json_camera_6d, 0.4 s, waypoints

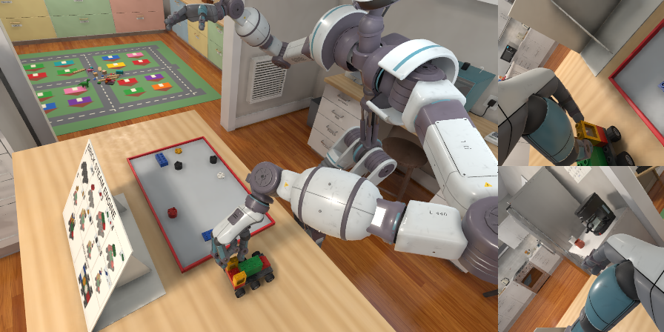R -249 -551 1043, -29 79 -54, -96 -21 21, 119, tips 21 -14 152, 30 130 154, 6 130 155. L -47 257 739, 3 90 43, 85 -25 47, 17, tips 20 -32 153, 23 -84 155, 9 -56 78. Base. Camera 783, 10 -73 -67
{"right": {"position": [-0.249, -0.551, 1.043], "rotation": [-0.053, -0.573, -0.818, -0.957, -0.206, 0.206], "gripper": 0.119, "thumb": [0.021, -0.014, 0.152], "index": [0.030, 0.130, 0.154], "middle": [0.006, 0.130, 0.155]}, "left": {"position": [-0.047, 0.257, 0.739], "rotation": [-0.529, -0.351, 0.772, 0.848, -0.251, 0.467], "gripper": 0.017, "thumb": [0.020, -0.032, 0.153], "index": [0.023, -0.084, 0.155], "middle": [0.009, -0.056, 0.078]}, "base": [0.000, 0.000, 0.000]}

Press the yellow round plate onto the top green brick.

{"right": {"position": [-0.250, -0.550, 1.043], "rotation": [-0.053, -0.573, -0.818, -0.957, -0.206, 0.206], "gripper": 0.119, "thumb": [0.021, -0.014, 0.152], "index": [0.030, 0.130, 0.154], "middle": [0.006, 0.130, 0.155]}, "left": {"position": [-0.044, 0.240, 0.723], "rotation": [-0.529, -0.352, 0.772, 0.848, -0.252, 0.466], "gripper": 0.026, "thumb": [0.021, -0.025, 0.153], "index": [0.022, -0.091, 0.155], "middle": [0.009, -0.054, 0.090]}, "base": [0.000, 0.000, 0.000]}
